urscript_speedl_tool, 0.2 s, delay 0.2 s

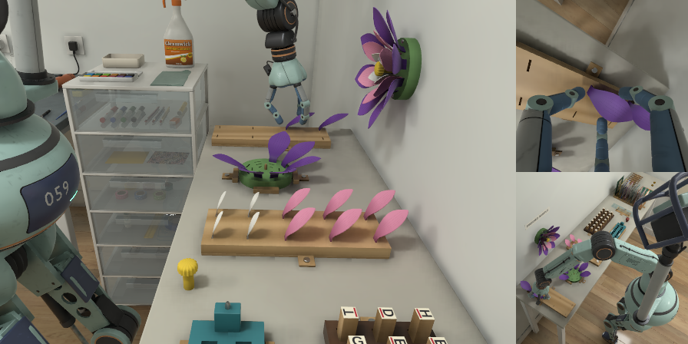R 102 310 964, 22 98 1, 98 -22 1, 57, tips 0 -37 146, 32 18 147, -32 18 146. Base. Camera 365, 1 44 90, 100 -3 0

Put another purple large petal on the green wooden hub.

speedl(in_tool([0.003, 0.002, -0.004, 0.00, 0.00, 0.00]), a=5)
rq_move(164)
set_thumb([0.000, -0.007, 0.000])
set_index([0.000, 0.000, 0.000])
set_middle([-0.005, 0.000, 0.000])
set_base([0.000, 0.000, 0.00])
